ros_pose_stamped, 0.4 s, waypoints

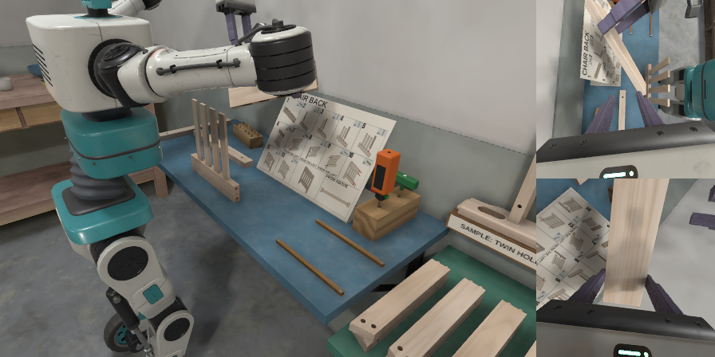R 534 -150 336, 77 41 -49, 25 51 82, 88. L 488 48 392, -8 -34 -94, -97 -18 14, 50. Base. Camera -139 -904 563, 53 69 -49, 80 -61 1
right_pose: {position: {x: 0.5342, y: -0.1497, z: 0.3364}, orientation: {x: 0.315, y: 0.804, z: 0.383, w: 0.329}}
right_gripper: {position: 0.0878}
left_pose: {position: {x: 0.4883, y: 0.0483, z: 0.3922}, orientation: {x: 0.763, y: -0.621, z: 0.080, w: 0.159}}
left_gripper: {position: 0.0496}
base: {forward: 0.0000, left: 0.0000, turn_left: 0.000}

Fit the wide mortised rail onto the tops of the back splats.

right_pose: {position: {x: 0.5386, y: -0.1391, z: 0.3518}, orientation: {x: 0.292, y: 0.798, z: 0.399, w: 0.344}}
right_gripper: {position: 0.0778}
left_pose: {position: {x: 0.5071, y: -0.0069, z: 0.4027}, orientation: {x: 0.822, y: -0.515, z: 0.047, w: 0.236}}
